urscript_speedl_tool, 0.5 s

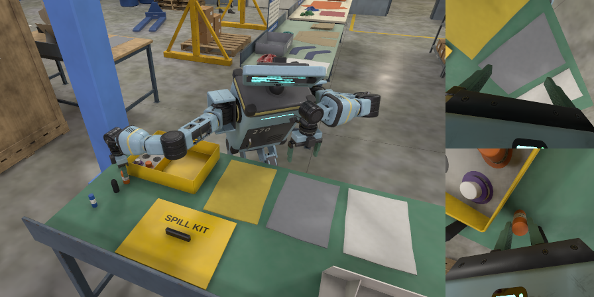R -488 930 1078, 0 100 1, 46 0 -89, 31. L 325 749 962, 0 100 0, 96 0 29, 110. Base. Camera 996, -1 59 81, 100 1 0

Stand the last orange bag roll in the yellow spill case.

speedl(in_tool([0.002, -0.002, -0.059, 0.00, 0.00, 0.00]), a=5) # right
rq_move(198) # right
speedl(in_tool([0.000, 0.000, 0.000, 0.00, 0.00, 0.00]), a=5) # left
rq_move(0) # left
set_base([0.000, 0.000, 0.000])
